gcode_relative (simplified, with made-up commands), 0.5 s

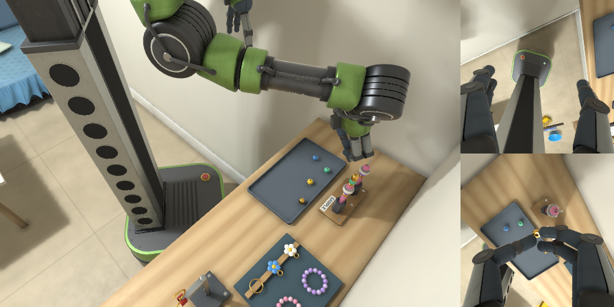R 523 -335 148, 22 -4 -98, 13 -99 7, 1, tips 0 -9 129, 12 11 131, -12 7 130. L 319 24 255, 2 -2 -100, 18 -98 2, 126, tips 0 75 145, 12 -74 147, -12 -74 147. Base. Camera 202 -733 669, 6 64 -77, 99 -13 -3

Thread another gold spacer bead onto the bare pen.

T1 G91 G1 X19.9 Y-18.5 Z14.4 A3.9 B9.0 C-14.8 S0.0
T1 M100 (thumb) 0.0 -1.1 1.6
T2 G91 G1 X0.1 Y-0.3 Z0.0
